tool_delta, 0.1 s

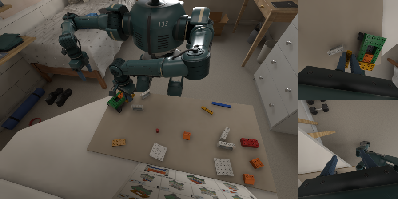R -412 522 614, -1 100 0, 18 0 98, 70. L -154 562 446, 0 100 0, -79 0 62, 15. Base. Camera 653, -6 79 61, 100 7 0

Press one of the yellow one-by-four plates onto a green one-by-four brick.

R500500500500500500500 L517532496500500498485 B500500500
